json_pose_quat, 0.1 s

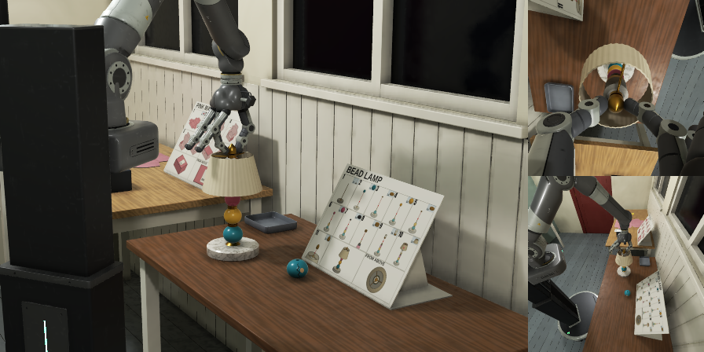R 637 -39 320, 0 0 -100, -85 52 0, 22, tips 0 -24 177, 30 125 157, 0 21 179, -30 121 161. Base. Camera -1378 -1000 749, 90 38 -23, 39 -92 0
{"arm": {"position": [0.637, -0.039, 0.320], "rotation": [0.001, -0.488, 0.873, 0.002], "gripper": 0.022, "thumb": [0.000, -0.024, 0.177], "index": [0.030, 0.125, 0.157], "middle": [0.000, 0.021, 0.179], "ring": [-0.030, 0.121, 0.161]}, "base": [0.000, 0.000, 0.000]}

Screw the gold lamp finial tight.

{"arm": {"position": [0.636, -0.040, 0.320], "rotation": [0.001, -0.481, 0.877, 0.002], "gripper": 0.005, "thumb": [0.000, -0.015, 0.173], "index": [0.030, 0.119, 0.162], "middle": [0.000, 0.009, 0.174], "ring": [-0.030, 0.120, 0.162]}}
